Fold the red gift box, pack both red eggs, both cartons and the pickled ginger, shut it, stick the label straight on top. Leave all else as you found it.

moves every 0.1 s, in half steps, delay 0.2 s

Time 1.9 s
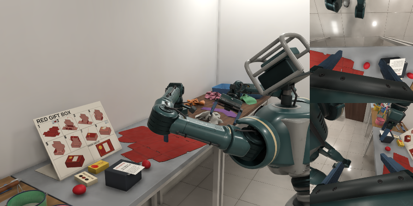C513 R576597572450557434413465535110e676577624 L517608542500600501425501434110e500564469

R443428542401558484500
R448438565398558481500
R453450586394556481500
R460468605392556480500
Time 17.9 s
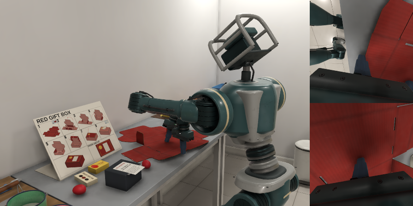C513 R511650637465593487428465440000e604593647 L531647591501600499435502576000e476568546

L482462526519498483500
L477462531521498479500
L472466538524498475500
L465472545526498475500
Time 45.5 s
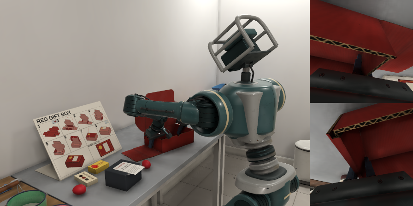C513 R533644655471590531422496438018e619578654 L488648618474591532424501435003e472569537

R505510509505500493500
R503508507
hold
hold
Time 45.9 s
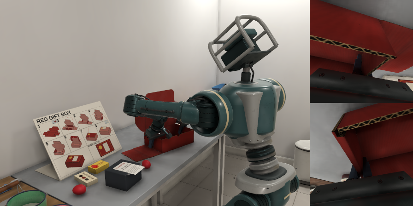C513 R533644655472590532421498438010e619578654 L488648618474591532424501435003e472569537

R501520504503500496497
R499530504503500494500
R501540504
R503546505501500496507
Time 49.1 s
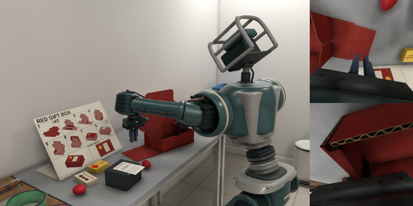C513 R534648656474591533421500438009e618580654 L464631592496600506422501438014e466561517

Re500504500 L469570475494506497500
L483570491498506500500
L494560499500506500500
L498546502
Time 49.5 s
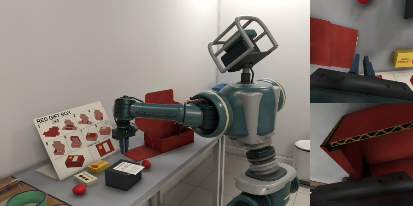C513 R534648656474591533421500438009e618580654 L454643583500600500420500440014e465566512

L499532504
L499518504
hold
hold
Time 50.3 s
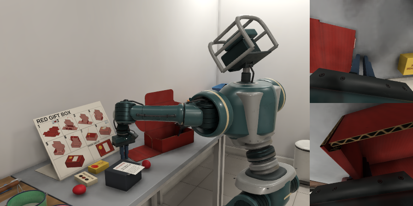C513 R534648656474591533421500438009e618579654 L454650584500600500419500442005e465570514

L510504514
L506504511
L505496511500502500500
L505488511504504499500
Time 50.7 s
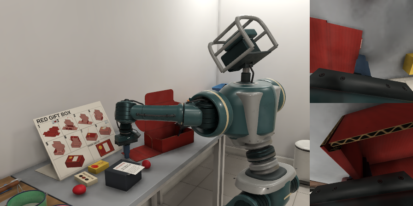C513 R534648656474591533421500438009e618579654 L457650586500600500418500442000e466570516

L506480511518502503500
L508480511532500505500
L512478512540494500500
L516478512544488490500
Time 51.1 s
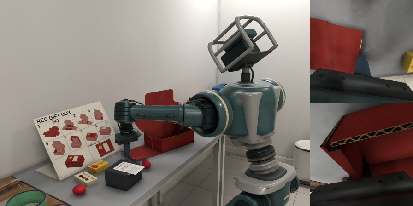C513 R534648656474591533421500438009e618579654 L457647587497600508418502443000e465569514

L520478515540488475500
L522474517535490465500
L525470522528498460500
L529468526522504459500
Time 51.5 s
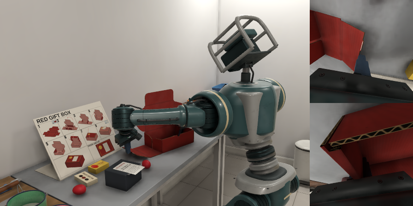C513 R534648656474591533421500438009e618579654 L459642588505593536425527440000e465571498

L536480531517506466500
L540496534511504479500e497504518
L538510534503502494500e496496528
L532522529493502509500e497494532
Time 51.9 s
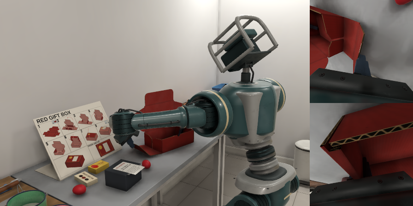C513 R534648656474591533421500438009e618579654 L464636592526583549434553447000e466574494

L527540524483502520500
L522554517480502523500
L516534516493500509500
L518502517510500487500
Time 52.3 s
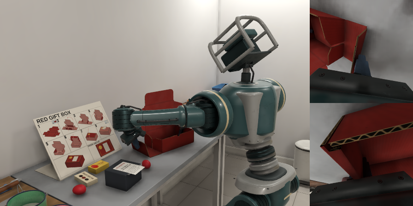C513 R534648656474591533421500438009e618579654 L471642597521588543429544444000e465573501

L521482519520500473500
L521470519523500469500
L514478514517500478500
hold
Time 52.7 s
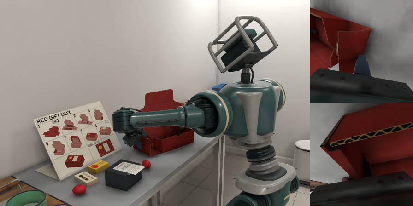C513 R534648656474591533421500438009e618579654 L474642600527584548433552447000e465575502

hold
hold
L505492507508500487540
L510482512518500476540
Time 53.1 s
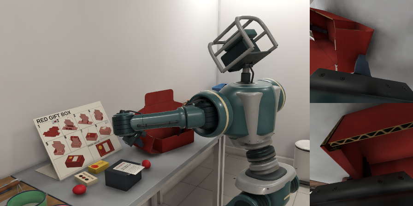C513 R534648656474591533421500438009e618579654 L475639601534577554438561451000e465577500

L514478514515498480540
L519478519508500487540
L525480524503500494540
L525484526500500498540e497486518
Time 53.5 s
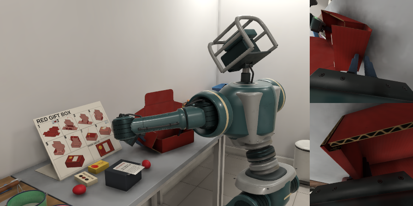C513 R534648656474591533421500438009e618579654 L477635603543567561446573458023e466580498

L526488528500500500540
L526494530497500504500
L527500534495500507500
L527504538493500509500
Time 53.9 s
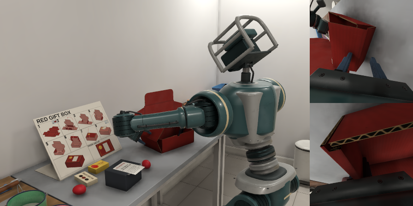C513 R534648656474591533421500438009e618579654 L483631608544566561447574458059e465578501

L527510536486500516500
L523512534480500523500
L518512531480498529500
L512512528479498531500
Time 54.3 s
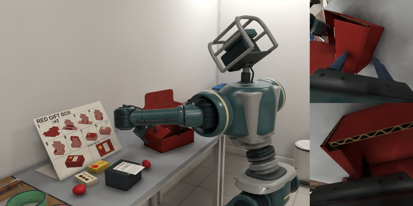C513 R534648656474591533421500438009e618579654 L490632615537575555440564453076e465575510

L506508517487498520500e512464546
L501504508
hold
hold
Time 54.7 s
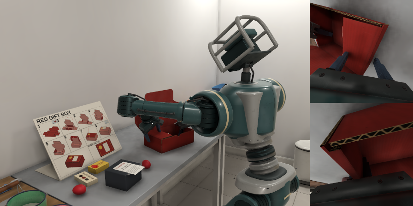C513 R534648656474591533421500438009e618579654 L493633620522586546431547445076e467566523

L492512501494498513472
L486520500488496527500
L486522502489496533500
L489522506491496535500
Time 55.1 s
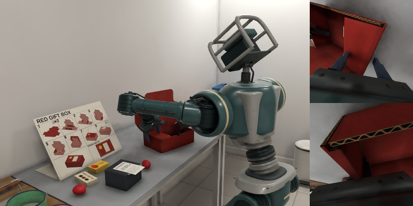C513 R534648656474591533421500438009e618579654 L492634620515588544428541444068e468564524

L489524506493494535500
L493526509493496535500
L493526505491498535500e527482550
L495520505489500531500
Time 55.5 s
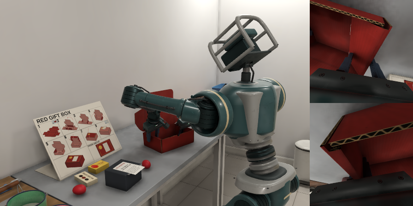C513 R534648656474591533421500438009e618579654 L491638620490592539423518439049e471559533

L497514504491500517500
hold
hold
hold
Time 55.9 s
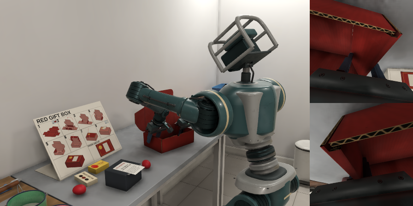C513 R534648656474591533421500438009e618579654 L490641621474591533421500438048e476556542

L490512497500500500460
L483520490500500500460
L481518489500500498460
L487510492500500498461
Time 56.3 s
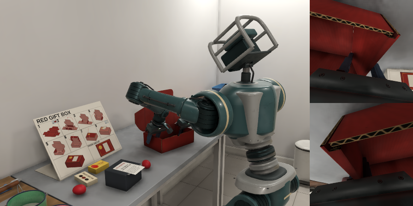C513 R534648656474591533421500438009e618579654 L490642620474590534421500438048e476557542

L490506497500500498500
L487508494
L487508494
hold
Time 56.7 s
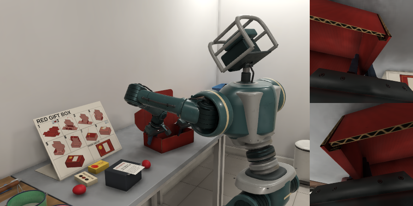C513 R534648656474591533421500438009e618579654 L488643619476590535421503438013e474558539

L492508499498500502500
L492508499498500502500
hold
L492506499
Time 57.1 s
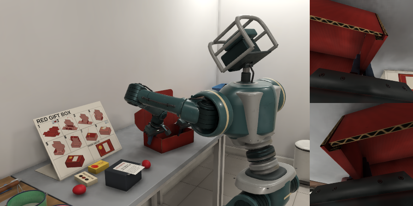C513 R534648656474591533421500438009e618579654 L487643618474591534422501438009e474558540

hold
hold
L492518499498500502507
L494528499495500503500
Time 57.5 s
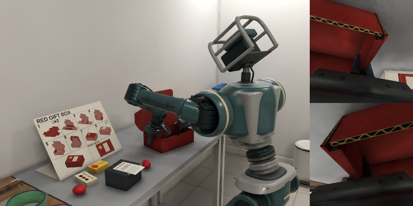C513 R534648656474591533421500438009e618579654 L487643618474591534422501438009e474558540

L492536499
L492540497496500501507
L491538495e497530504
L491536495e494530497
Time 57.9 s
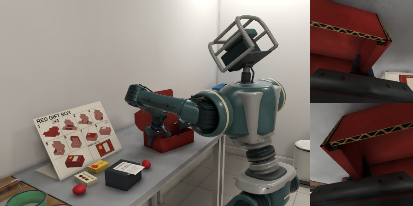C513 R534648656474591533421500438009e618579654 L487646618473590533422500438010e475559540

L489538494e496530499
L489540494497500504500e498520500
L489540494
hold
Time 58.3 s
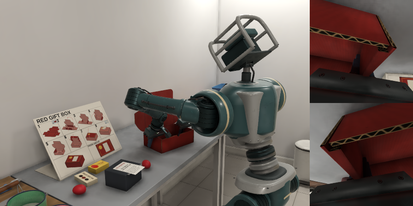C513 R534648656474591533421500438009e618579654 L487647618474591533422500438010e474563540

hold
R495506503500500500500 L497506504500500500500
hold
hold
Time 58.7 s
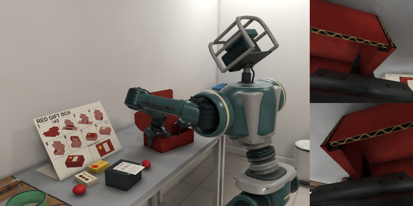C513 R534648656474591533421500438009e618579654 L487647618474591532422500438010e474562540

R500506500
hold
R500502500 L500502500500500500500
hold
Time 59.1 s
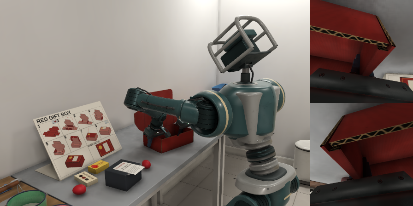C513 R533648656474591533422500438009e618579654 L487647619475591532422500438010e474562540

hold
hold
R500502500500500500539 L500502502500500502540
L500502502500500502540
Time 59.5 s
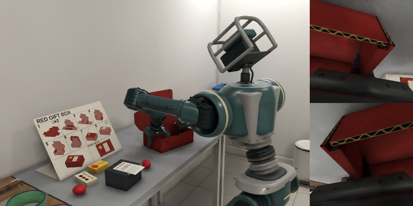C513 R533648656474591533422500438009e618579654 L487647619476592532422501438010e474562540

L500502502502500500540
L500504502502500500540
L500504500500500500540
L500504500500500500534
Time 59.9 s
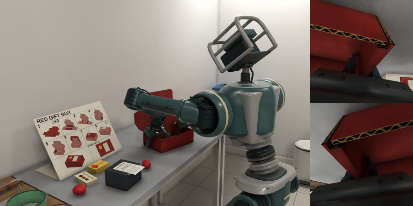C513 R533648656474591533421500438033e618579654 L487647619475591532422501438037e474562540

hold
hold
hold
hold
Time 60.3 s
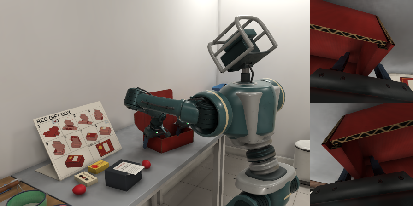C513 R533648656474591532421500438048e618579654 L487647619475591532422501438073e474562539

R500502500 L500502500500500502500
R502496500 L498494500501500504500
R502486498 L500478498
R500462498 L502444498
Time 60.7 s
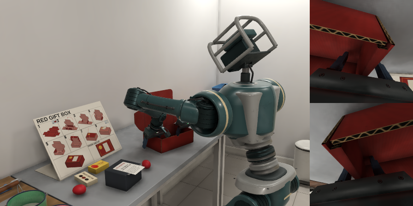C513 R533648656474591532421500438048e618579654 L487647619475591532422500438076e474562540

R500442500 L502412500
R500426500 L500394500500500498500e501444476
R500418500 L491396493498498498500e501444468
R504416499 L468434459495498495500e488468444
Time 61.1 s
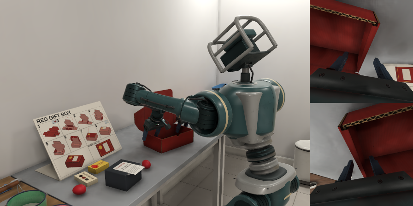C513 R533638656474591533422500438048e619576655 L487632618474591533422500438076e473557536

R513420496496500497500 L442480425493498493500e474496417
R538436489491500493500 L426506408491496491500e471510405
R565454481486498488500 L425514406489496490500e477518408
R580466479482498485500 L429516407489496492500e485520411
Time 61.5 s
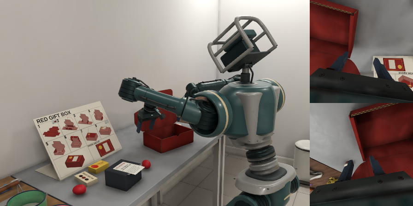C513 R536620655475592531422499438048e622567655 L478621607477593529423501437076e471549524

R584468478480498483500 L427516407489494492500e490520414
R584470476480498483500 L425516406489494490500e496520417
R580472479482498483500 L427518407489496490500
R550484487489498490500 L427516407489496492500
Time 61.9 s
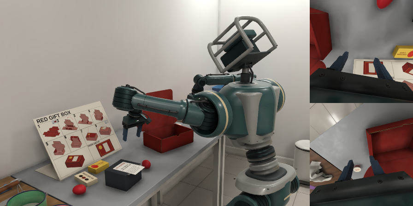C513 R553612651485597518423500437048e633563655 L461624586483596521425501434076e467553503

L427516407489496492500
R500502500498500498500 L425516406489496490500
L426516408489496490500
L426514408489496492500
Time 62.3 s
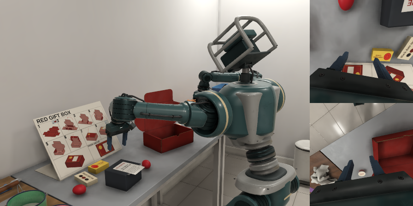C513 R562609648490599511423500436048e641562654 L445627565489599513427501432076e468559487

L427512407489496492500
L425514406489496492500
L428518411491496493500
L442534429493496495500
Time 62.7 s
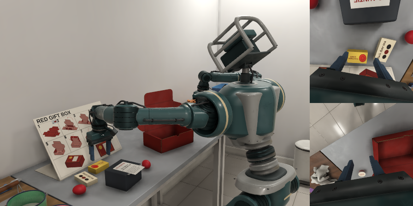C513 R562609648491599511423500436048e640562654 L428630544496600505429501430076e470564478

L461548450492496497500
L481536475
hold
L500500500
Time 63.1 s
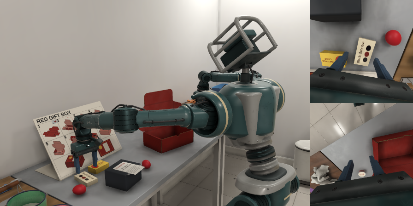C513 R562609648491599511423500436048e640562654 L417638530500600500431500428076e469567478

hold
hold
hold
R502500498 L500498500
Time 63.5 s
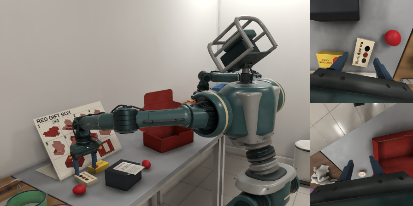C513 R562609648491599511423500436048e640562654 L417639530500600500431500428076e469567478

hold
hold
hold
Re502490500 L498526498500500500496e495494509
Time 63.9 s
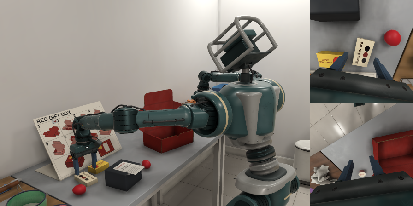C513 R562609648491599511423500436048e640562654 L417639530500600500431500428076e469567478

L495552495
L497552495
L498536498500500500496
L500516500
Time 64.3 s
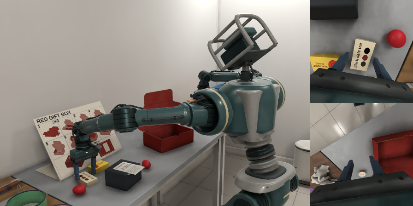C513 R562609648491599511423500436048e641560654 L417646529500600500431500427072e469567480

L500504502500500500496
hold
L500500500500500500496
hold
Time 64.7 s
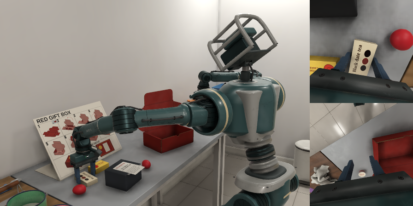C513 R562609648491599511423500436048e641561654 L416649529500600500431500427064e468568481

L500500500500500500496
hold
L500500500500500500496
hold
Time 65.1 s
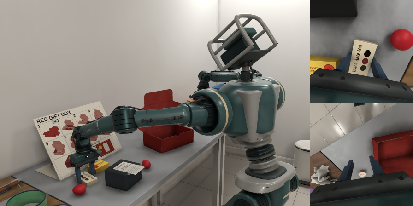C513 R562609648491599511423500436048e641561654 L416649529500600500431500427056e468568481

L500500500500500500496
hold
hold
L500470500
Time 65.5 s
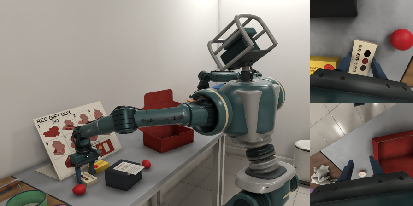C513 R562609648491599511423500436048e641561654 L416649529500600500431500427055e468568481

L502440502500498500500
L514424516502492500500
L531422535500486500500
L554442558500476500500e499480504
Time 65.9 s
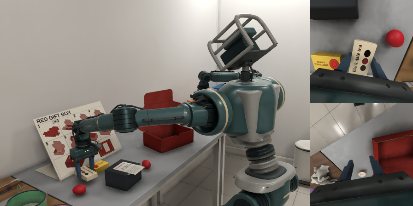C513 R562609648491599511423500436048e641561654 L417641530500600500432500426055e469567479

L574468577500466500500e495480518
L581482584500462500500e492484529
L580486586500462500500e491484537
L580484586502462498500e489484547
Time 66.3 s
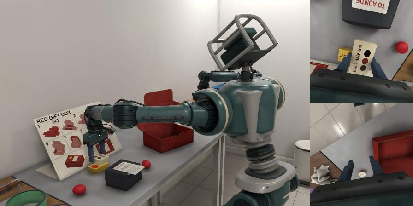C513 R562609648491599511423500436048e641561654 L430630544499600500449499414055e469563479

L581484584502462498500e491482551
L581484584500462500500e491480559
L583484585500462500500e494478568
L581488582502462500500e498478570
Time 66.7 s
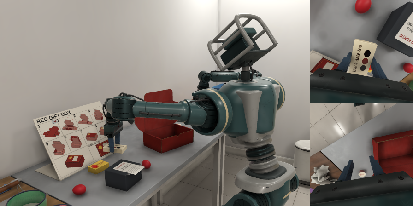C513 R562609648491599511423500436048e641561654 L448626563500600500475500403055e467559489

L583488583502462500500e501482577
R500498500 L585488583500462500500e506480582
L585490581500462500500e512482587
L585490581502462500500e518482587
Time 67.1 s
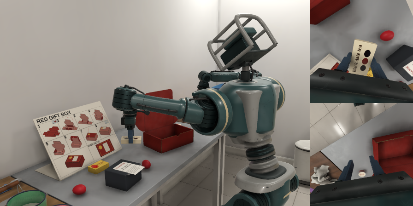C513 R562609648491599511423500436048e641560654 L466623581500600500503500400055e466554505

L586494579502462500500e524484588
L585494581502460500500e531486591
L585494581502462500500e537490590
L586494579502462500500e544494589
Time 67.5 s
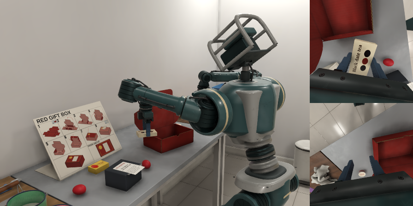C513 R562609648491599511423500436048e641560654 L486622599500600500532500405055e470550525

L584498577502464500500e550496586
L568518560502472500500
L545542541500480500500
L521566519
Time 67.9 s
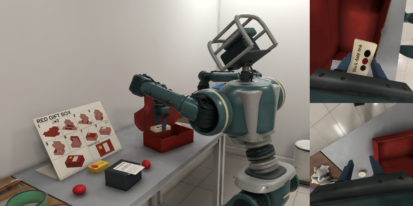C513 R562609648491599511423500436048e641561654 L505621616500600500556500417055e480548545

L505584505
L500586500502500500500
L498578500e503534510
L498556498
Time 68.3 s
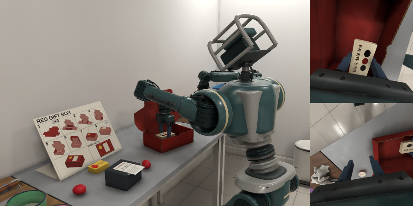C513 R562609648491599511423500436048e641561654 L509637620500600499562499421055e484556553

L500534498
L500516500
hold
hold
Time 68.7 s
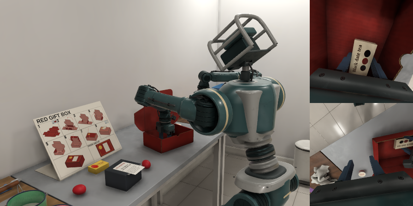C513 R562609648491599511423500436048e641560654 L509648620500600500562500422055e484562556

L500500500500500500512
hold
hold
hold
